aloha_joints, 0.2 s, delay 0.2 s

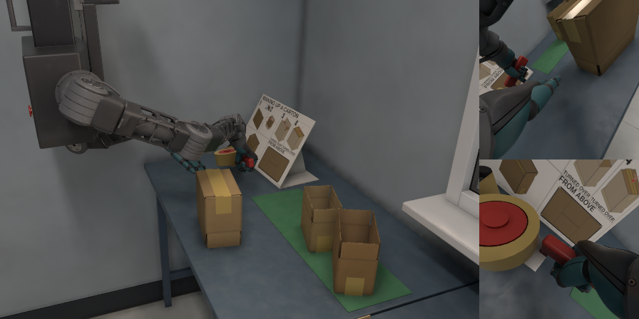R joints 61 3 -78 55 42 -72 51, 609 19 865, -29 -10 -95, 96 4 -29, 0, tips 32 66 103, 18 38 74, 5 35 68, -9 31 66. L joints -2 19 -36 126 7 -83 15, 370 60 889, -11 5 -99, -88 46 12, 28, tips 56 -104 74, 27 -144 97, 5 -151 105, -18 -145 97. Torso joints 430. Base. Camera -57 -1437 1652, 37 83 -41, 91 -41 1
[-0.039, 0.326, -0.621, 2.197, 0.125, -1.451, 0.259, 0.30, 0.056, -0.104, 0.074, 0.027, -0.144, 0.097, 0.005, -0.151, 0.105, -0.018, -0.145, 0.097, 1.060, 0.051, -1.361, 0.961, 0.730, -1.253, 0.889, 0.00, 0.032, 0.066, 0.103, 0.018, 0.038, 0.074, 0.005, 0.035, 0.068, -0.009, 0.031, 0.066, 0.430, 0.000, 0.000, 0.000]

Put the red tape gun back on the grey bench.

[-0.034, 0.324, -0.621, 2.193, 0.126, -1.452, 0.257, 0.30, 0.055, -0.104, 0.075, 0.027, -0.143, 0.097, 0.005, -0.154, 0.101, -0.018, -0.145, 0.097, 1.060, 0.058, -1.354, 0.965, 0.735, -1.242, 0.886, 0.00, 0.028, 0.072, 0.099, 0.017, 0.037, 0.067, 0.005, 0.036, 0.067, -0.008, 0.030, 0.064, 0.430, 0.013, 0.000, 0.009]
